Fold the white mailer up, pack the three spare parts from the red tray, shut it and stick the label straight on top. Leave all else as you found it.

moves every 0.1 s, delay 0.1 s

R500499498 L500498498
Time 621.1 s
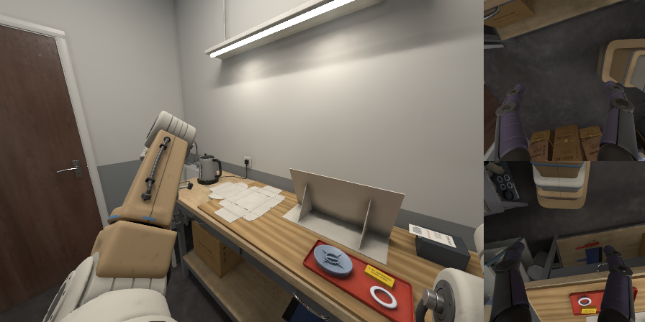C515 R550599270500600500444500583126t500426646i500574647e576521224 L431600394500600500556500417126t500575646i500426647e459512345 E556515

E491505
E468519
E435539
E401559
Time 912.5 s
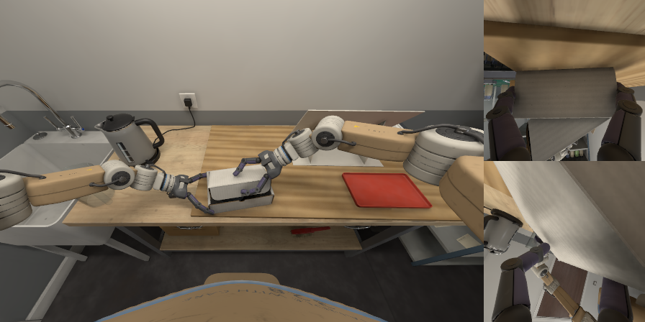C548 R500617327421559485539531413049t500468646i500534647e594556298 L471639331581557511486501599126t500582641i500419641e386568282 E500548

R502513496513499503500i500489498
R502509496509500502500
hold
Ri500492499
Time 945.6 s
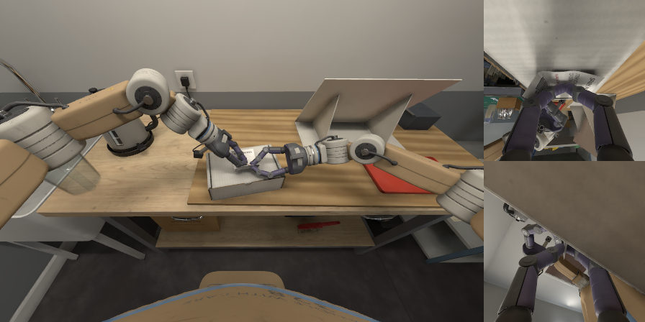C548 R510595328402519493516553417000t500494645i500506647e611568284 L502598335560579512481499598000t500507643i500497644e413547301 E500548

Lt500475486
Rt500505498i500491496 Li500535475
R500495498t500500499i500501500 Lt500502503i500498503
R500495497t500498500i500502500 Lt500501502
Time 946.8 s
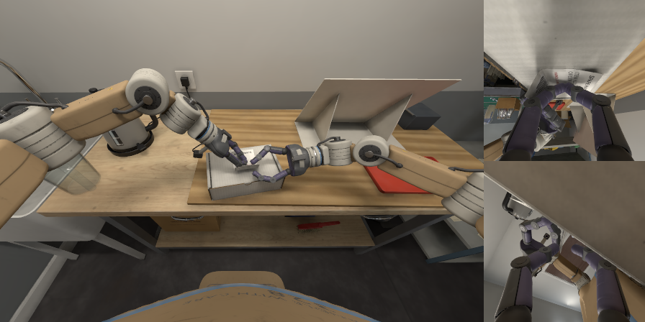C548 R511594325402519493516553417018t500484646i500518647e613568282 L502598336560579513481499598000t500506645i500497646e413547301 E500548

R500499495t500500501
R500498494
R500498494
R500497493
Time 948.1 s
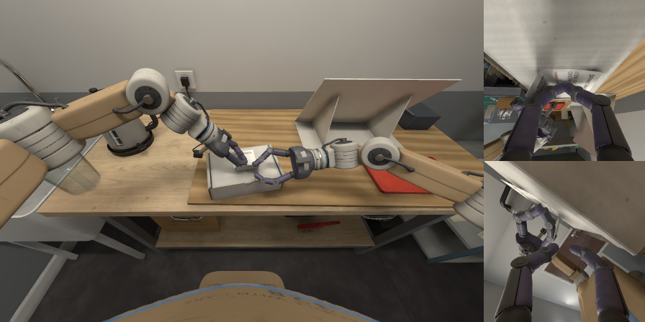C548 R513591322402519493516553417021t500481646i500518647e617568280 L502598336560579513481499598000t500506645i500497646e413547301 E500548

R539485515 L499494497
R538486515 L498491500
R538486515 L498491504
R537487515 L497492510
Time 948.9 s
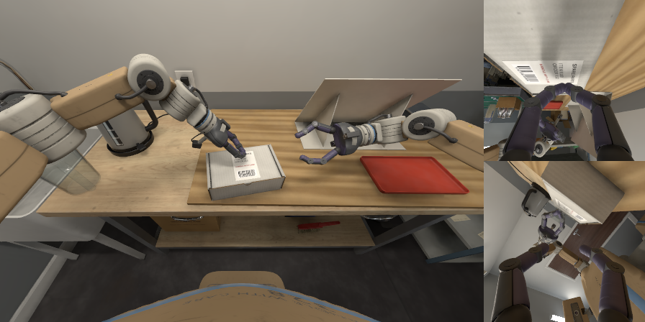C548 R545581335402519494516553417049t500467646i500533647e623553279 L501594342559580511482500598000t500506645i500496646e416542302 E500548

R498499498 L497506507t500487493i500522487
L498508501t500494496i500513493
L499508498t500501500i500503499
L499506498t500501499i500501499
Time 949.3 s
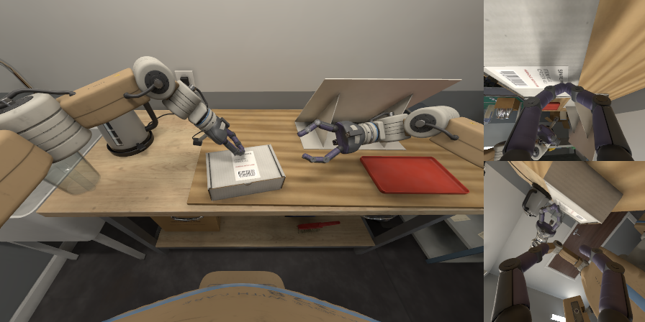C548 R546581335402519493516553417049t500467646i500533647e623553279 L500597346559580511482500598000t500507645i500497646e418543302 E500548

L499506498
L498507499
L498507499t500491495i500514492
Lt500482489i500527482
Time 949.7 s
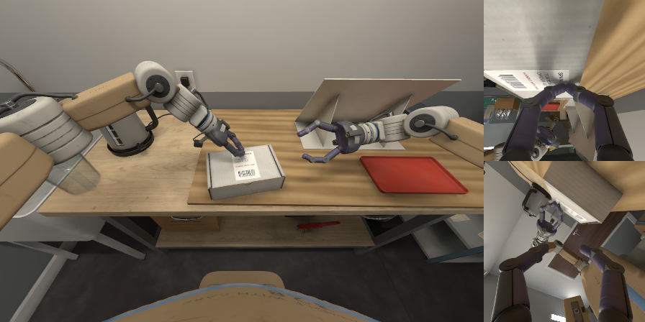C548 R546581335402519493516553417049t500467646i500533647e623553280 L500598347560579512482499598000t500509644i500496645e417544303 E500548

Lt500477485i500533475
L498503497t500481488i500528479
R498498498 L498498497t500488493i500520487
L498493495t500494497i500511494
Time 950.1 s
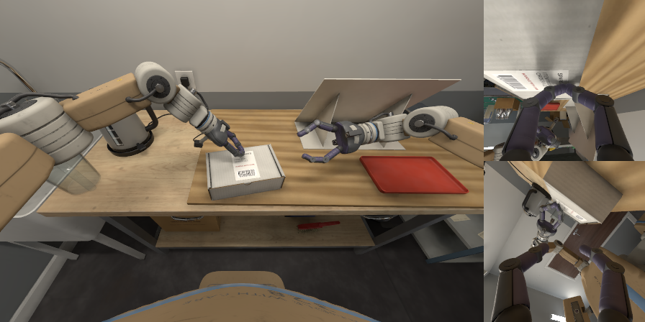C548 R546581335402519493516553417049t500467646i500533647e622553280 L500598346560579512482499598000t500507642i500497643e417544302 E500548

L499489492t500501500i500502500
L501489486t500505501i500496502
L503491479t500504501
L503494480
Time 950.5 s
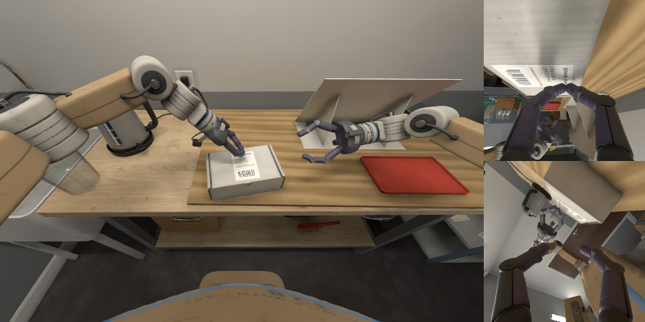C548 R546581335402519493516553417049t500467646i500533647e623553279 L501595342559580512482499598000t500511643i500495645e415543302 E500548

L500497489t500490496i500514493
L499498496t500479489i500529481
Lt500476486i500532475
Lt500483491i500524484
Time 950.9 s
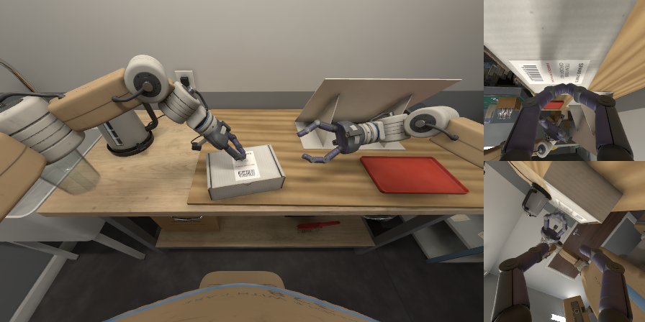C548 R546581335402519493516553417049t500467646i500533647e623553279 L501594338559580511482500598000t500508642i500498643e415543302 E500548

Lt500490495i500516491
Lt500497499i500507497
R498499498 Lt500504501i500497502
Lt500504501i500496502
hold
Lt500496499i500506497
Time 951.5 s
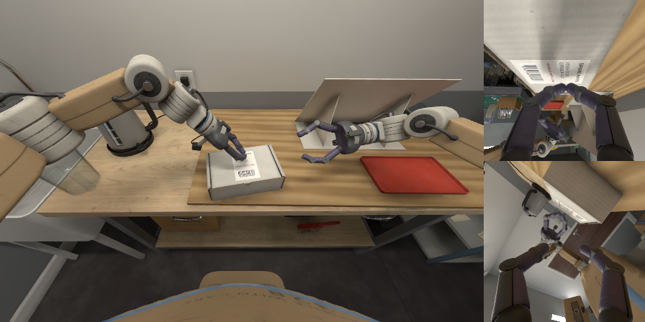C548 R546581335402519493516553417049t500467646i500533647e623553279 L501594338559580511482500598001t500512643i500495645e415543302 E500548

Lt500484493i500522487
Lt500475486i500534475
Lt500480489i500528480
Lt500487493i500520487
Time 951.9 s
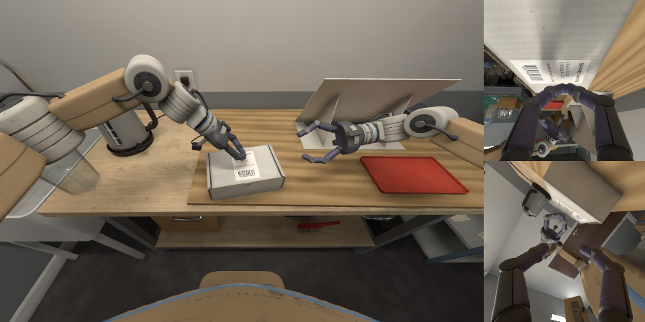C548 R545581335402519493516553417049t500467646i500533647e623553279 L501594338559580511482500598000t500507642i500497644e415543302 E500548

Lt500494497i500512494
Lt500501500i500502499
Lt500504501i500497501
Li500497502
Li500498501
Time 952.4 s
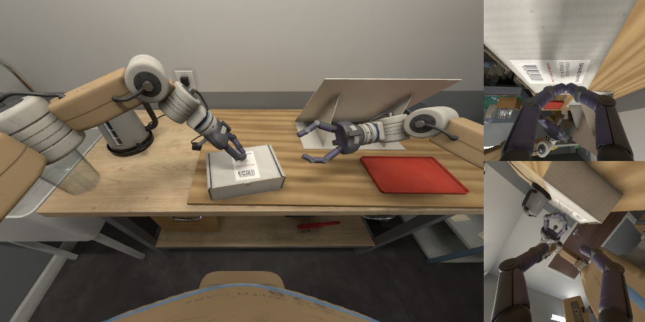C548 R546581335402519493516553417049t500467646i500533647e623553279 L501594338559580511482500598001t500511643i500494645e415543302 E500548

Lt500492497i500511495
Lt500481491i500526483
Lt500476486i500533475
Lt500482490i500527481
Lt500489494i500518489
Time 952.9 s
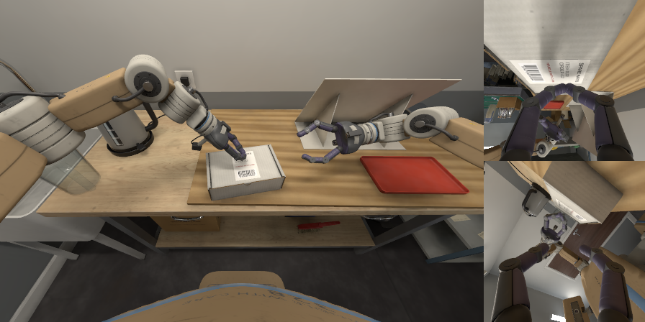C548 R546581335402519493516553417049t500467646i500533647e623553279 L501594338559580511482500598000t500508642i500497644e415543302 E500548

Lt500496498i500509495
Lt500502500i500500501
Lt500504501i500497501
Li500497501
Lt500499500i500501499
Lt500487494i500518489
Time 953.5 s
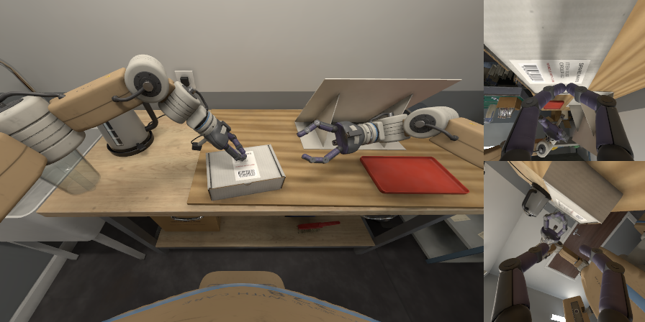C548 R546581335402519493516553417049t500467646i500533647e623553279 L501594338559580511482500598000t500511643i500494645e415543302 E500548

Lt500477488i500532478
Lt500479487i500530477
Lt500486492i500522486
Lt500493496i500514493
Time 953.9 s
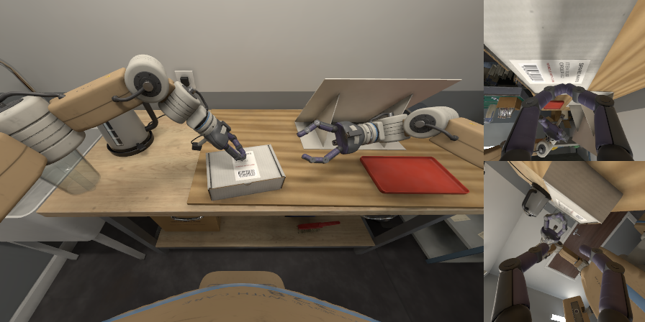C548 R546581335402519493516553417049t500467646i500533647e623553279 L501594338559580511482500598000t500507642i500497643e415543302 E500548

Lt500500499i500504498
Lt500505501i500496502
hold
hold
Lt500490496i500514493
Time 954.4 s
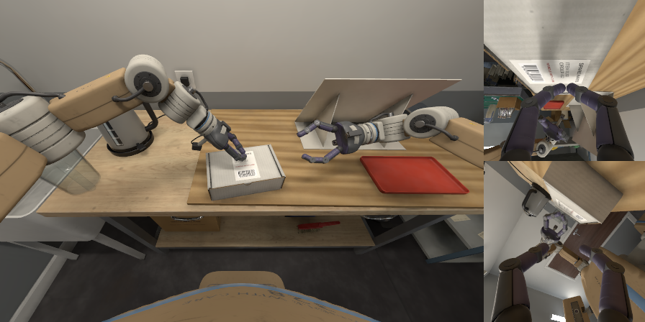C548 R546581335402519493516553417049t500467646i500533647e623553279 L501594338559580511482500598002t500512643i500494645e415543302 E500548

Lt500479490i500529481
Lt500476487i500532476
Lt500482490i500526482
Lt500490494i500518489
Lt500496498i500509496
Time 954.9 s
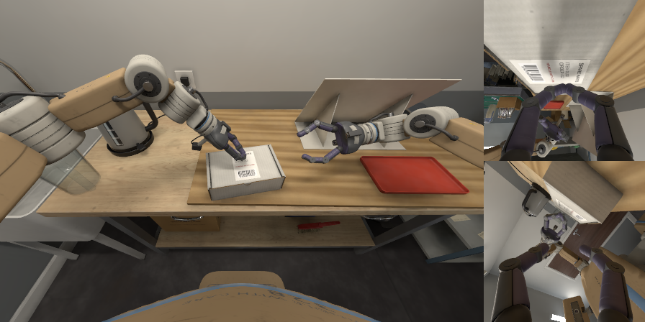C548 R546581335402519493516553417049t500467646i500533647e623553279 L501594338559580511482500598000t500508642i500497644e415543302 E500548

Lt500503501i500499501
Lt500505501i500496502
Lt500504501
Lt500500499i500501500
Lt500487494i500518489
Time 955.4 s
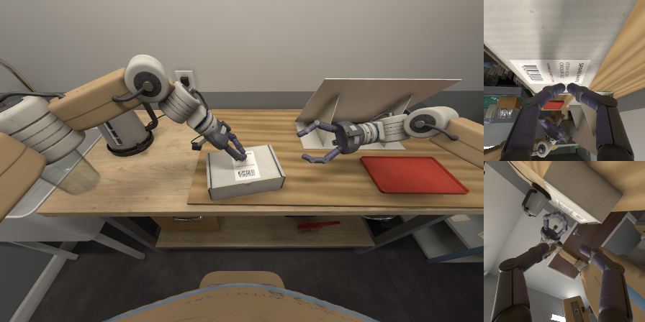C548 R546581335402519493516553417049t500467646i500533647e623553279 L501594338559580511482500598002t500512643i500494645e415543302 E500548

Lt500476488i500532477
Lt500478488i500530477
Lt500486493i500521486
Lt500493497i500513493
Lt500500499i500504498
Lt500505502i500496502
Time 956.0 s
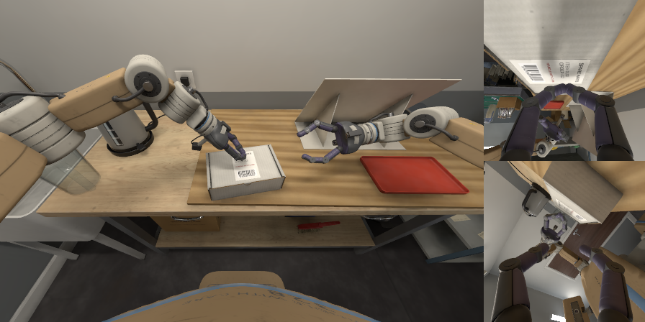C548 R546581335402519493516553417049t500467646i500533647e623553279 L501594338559580511482500598000t500508642i500497644e415543302 E500548

hold
hold
Lt500492497i500511495
Lt500481490i500526483
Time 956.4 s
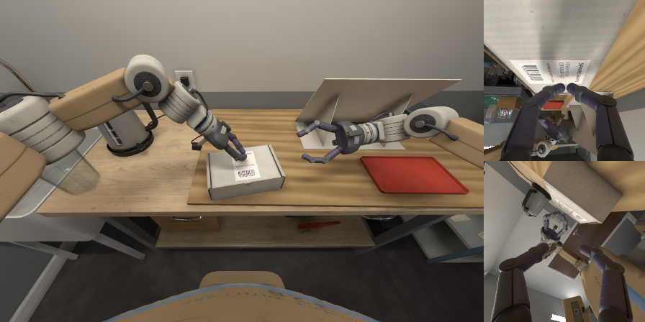C548 R546581335402519493516553417049t500467646i500533647e623553279 L501594338559580511482500598002t500512644i500494645e415543302 E500548

Lt500476486i500533475
Lt500482490i500526482
Lt500489494i500517489
Lt500496498i500509496
Lt500503501i500499501
Lt500505501i500496502
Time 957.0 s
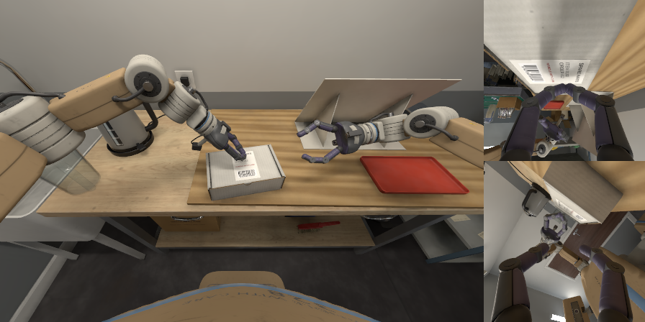C548 R546581335402519493516553417049t500467646i500533647e623553279 L501594338559580511482500598000t500509643i500496644e415543302 E500548

hold
Lt500498500i500502499
Lt500486494i500519489
Lt500476488i500532478
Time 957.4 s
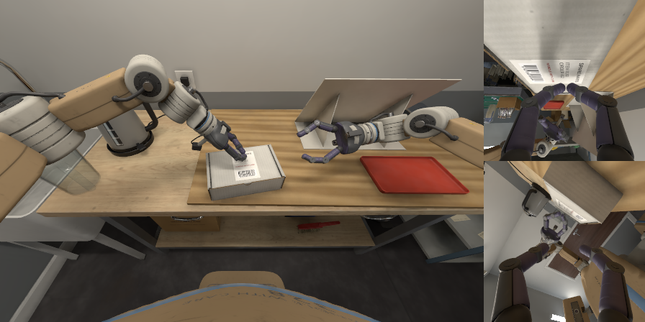C548 R546581335402519493516553417049t500467646i500533647e623553279 L501594338559580511482500598000t500511643i500496644e415543302 E500548

hold
Lt500486493i500521487
Lt500493497i500512494
Lt500500499i500503499
Lt500504501i500497502
hold
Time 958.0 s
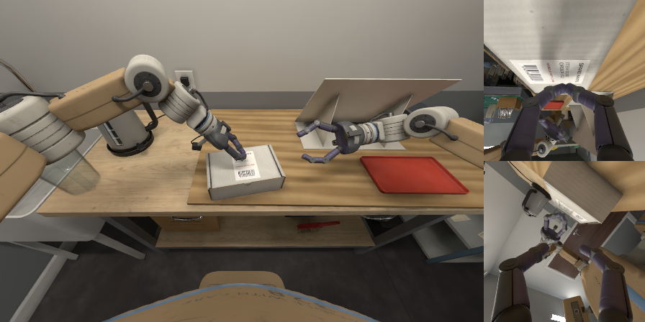C548 R546581335402519493516553417049t500467646i500533647e623553279 L501594338559580511482500598000t500509643i500496644e415543302 E500548

hold
Lt500490496i500514492
Lt500479489i500528480
Lt500476486i500533475
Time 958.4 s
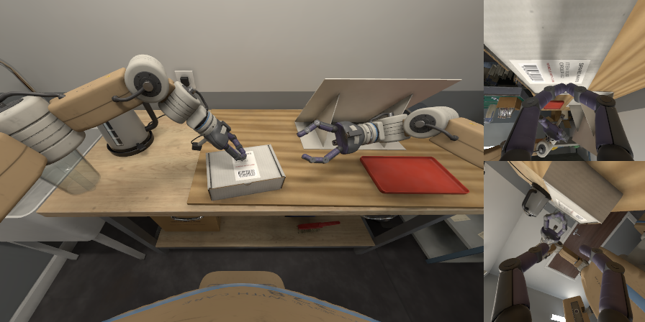C548 R546581335402519493516553417049t500467646i500533647e623553279 L501594338559580511482500598000t500508642i500497644e415543302 E500548

Lt500483490i500525483
Lt500490495i500516491
Lt500497498i500507496
Lt500504501i500498501
Lt500505501i500497502
hold
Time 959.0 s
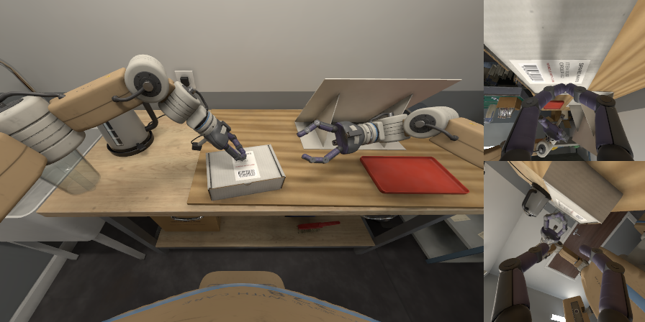C548 R546581335402519493516553417049t500467646i500533647e623553279 L501594338559580511482500598000t500511643i500495645e415543302 E500548

Lt500496499i500506498
Lt500484493i500522487
Lt500475487i500534475
Lt500479488i500529478
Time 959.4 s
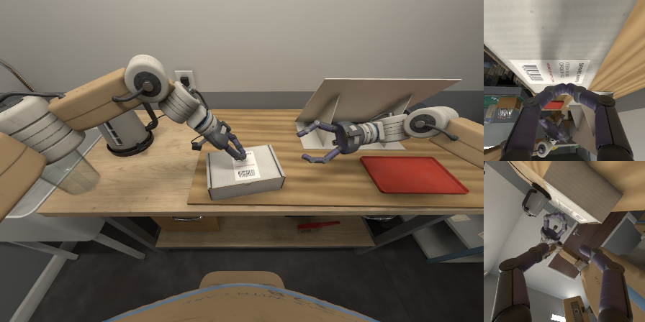C548 R546581335402519493516553417049t500467646i500533647e623553279 L501594338559580511482500598000t500508642i500497644e415543302 E500548

Lt500486493i500521486
Lt500493497i500513493
Lt500500499i500503499
Lt500504501i500497501
L498499498t500504501i500497501
L495500497t500507502i500492502
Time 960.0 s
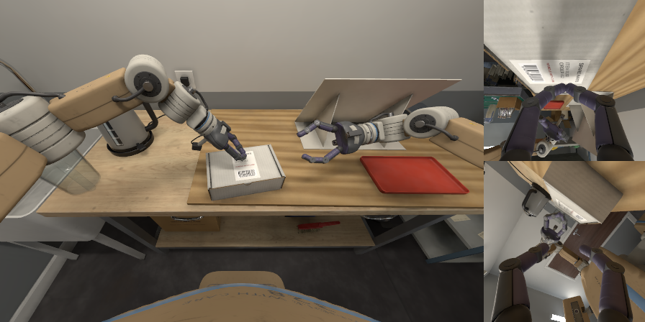C548 R546581335402519493516553417049t500467646i500533647e623553279 L501594338559580511482500598000t500510643i500495645e414543301 E500548

L492501497t500510502i500486502
L491501497t500511502i500484502
L491501497500500501500t500507501i500489501
L492502496t500502500i500495500
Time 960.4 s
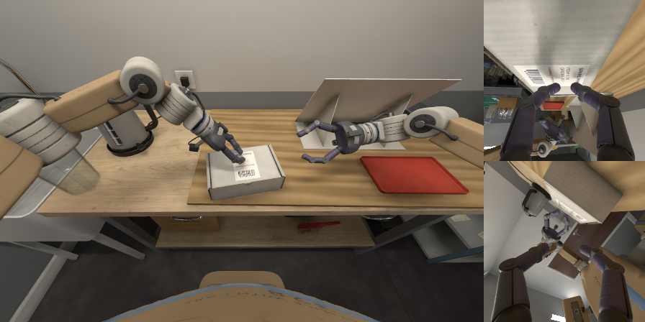C548 R546581335402519493516553417049t500467646i500533647e623553279 L498595338559580511482500598024t500522645i500481647e412544301 E500548

L493503497
L495505498t500499500i500501499
L497507498t500499501i500501500
L499508498t500499501i500501500
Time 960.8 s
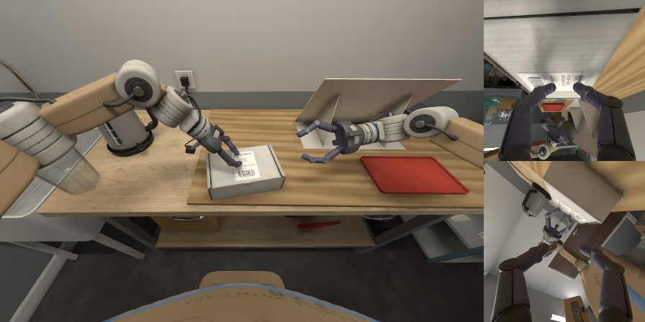C548 R546581335402519493516553417049t500467646i500533647e623553279 L496596337559580511482500598027t500522645i500479647e410545300 E500548

L499507499t500499500
L499507498499500500500t500499501i500501500
Lt500499500i500504499
Lt500493498i500513496
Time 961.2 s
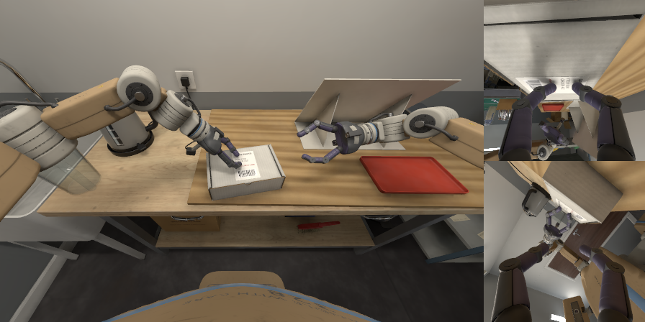C548 R546581335402519493516553417049t500467646i500533647e623553280 L496598338559579512481499598024t500520645i500479647e410546301 E500548

L499506497t500488496i500520492
L499502496t500501501i500497501
L499497495
L500493496t500507503i500488504
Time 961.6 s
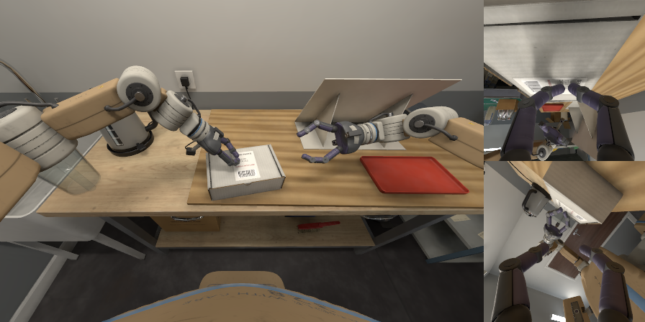C548 R546581335402519493516553417049t500467646i500533647e623553279 L496598337559580512481499598009t500515644i500489644e410546300 E500548

L503491498t500505503
L510493500t500501501
L517497502t500499500
L521498503
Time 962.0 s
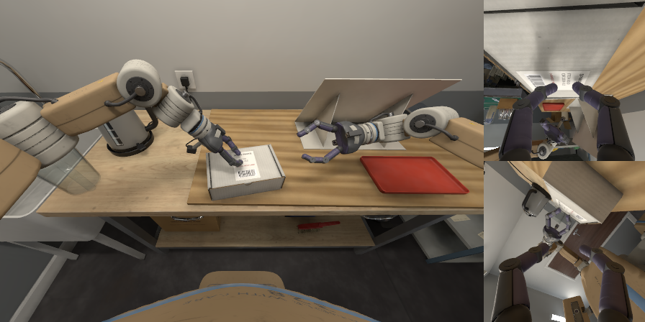C548 R546581335402519493516553417049t500467646i500533647e623553279 L498596337559580511482500598023t500521647i500481646e412545301 E500548

L519499503
L510503501
L501507499
L498509498
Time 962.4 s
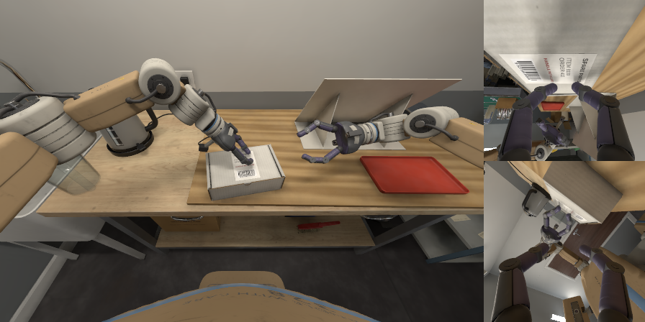C548 R545581335402519493516553417049t500467646i500533647e623553279 L506597339559580511482500598022t500520646i500481646e419545302 E500548

L498508498
hold
hold
hold
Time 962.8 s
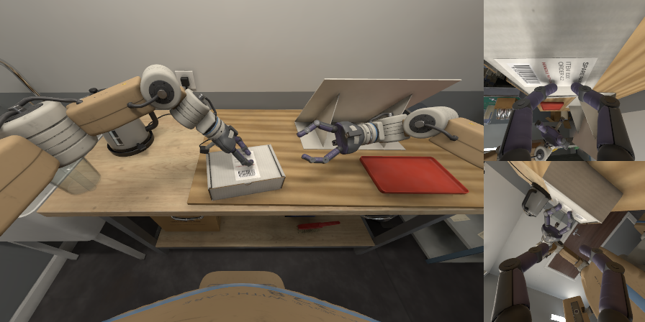C548 R545581335402519493516553417049t500467646i500533647e623553280 L506598340560579512481498598021t500519645i500481646e418546303 E500548

L498506497
L498502497t500502501
L498498497
L498494497
L499492495
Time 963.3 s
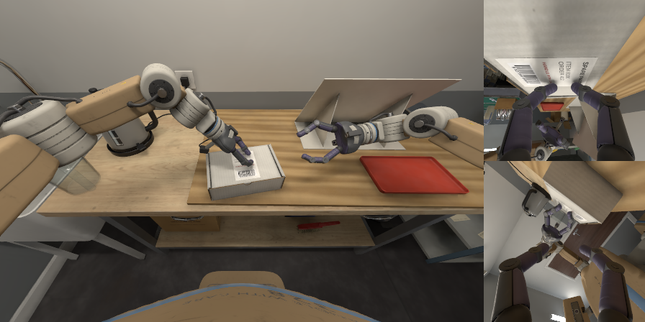C548 R545581335402519493516553417049t500467646i500533647e623553279 L506597339559580512481499598022t500520646i500481646e419545302 E500548

L501493487
L502496480t500499500
L503499477
L503500480
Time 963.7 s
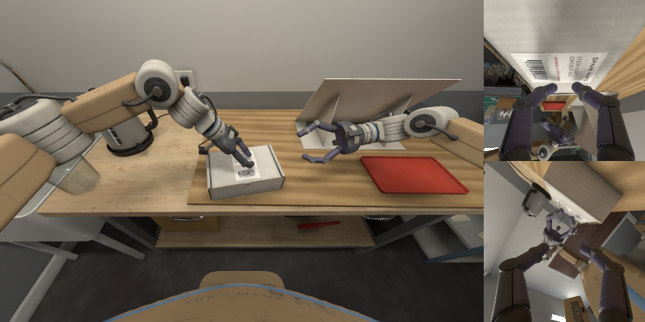C548 R545581335402519493516553417049t500467646i500533647e623553279 L507595333559580511481500598022t500520646i500481646e417545302 E500548

L501504488
L499508495
L498510498
L499508499
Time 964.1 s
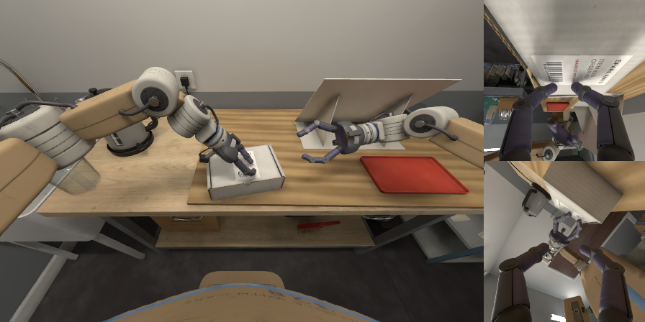C548 R545581335402519493516553417049t500467646i500533647e623553279 L507598330559580511481500598021t500519646i500481646e417548302 E500548

Lt500501500
Lt500502501
hold
hold
Lt500503502
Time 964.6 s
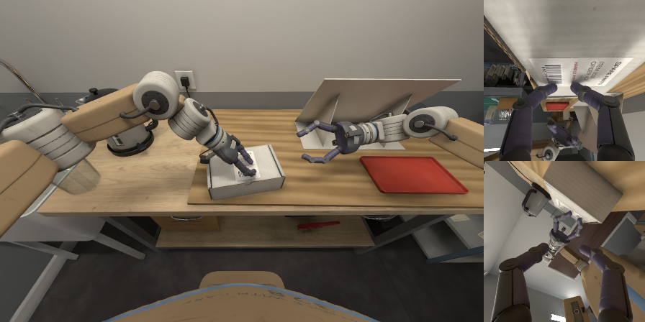C548 R546581335402519493516553417049t500467646i500533647e623553280 L508598330559579512481499598021t500518645i500481646e417548302 E500548

hold
Lt500504502
hold
L498506498
L498502498
L498497498t500505503
L499493498
L496491498
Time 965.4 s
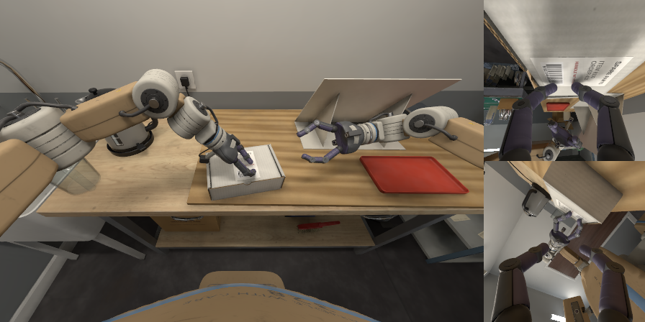C548 R545581335402519493516553417049t500467646i500533647e623553280 L507597330559580511481500598025t500522648i500481646e417547302 E500548

L488493496t500499499e491493499
L481496495t500497498
L477498495
L480500495
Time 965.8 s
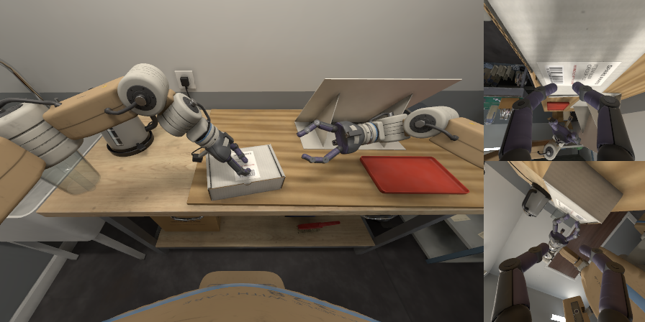C548 R545581335402519493516553417049t500467646i500533647e623553279 L502595329559580511481500598023t500520646i500481646e412545301 E500548

L488505496
L496508498
L499509499
L499508499
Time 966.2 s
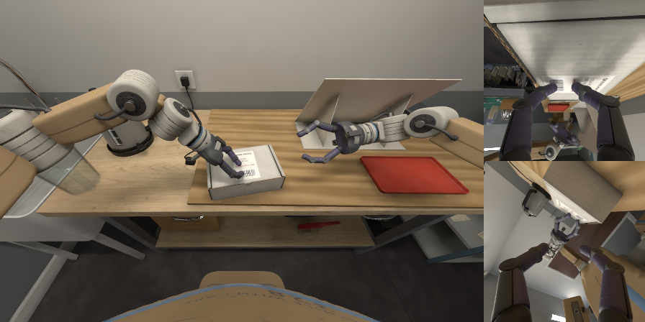C548 R546581335402519493516553417049t500467646i500533647e623553279 L498598328559580512481500598021t500519645i500481646e408547299 E500548

hold
hold
hold
L499505497t500502502
L499501497
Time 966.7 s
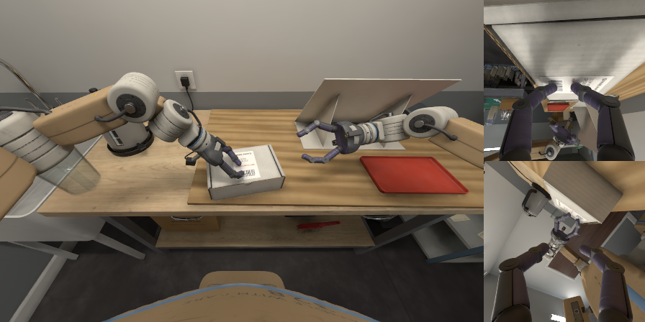C548 R546581335402519493516553417049t500467646i500533647e623553280 L498598328560579512481499598021t500518645i500481646e407548300 E500548

L499497498
L499493498
L499491498t500502501
L499493498t500500499
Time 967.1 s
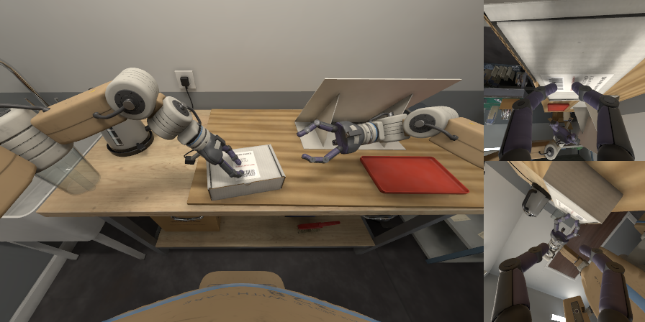C548 R546581335402519493516553417049t500467646i500533647e623553279 L498596328559580511481500598023t500520647i500481646e408546299 E500548

hold
Lt500499499
hold
L497494498t500509500i500491500
L489480497
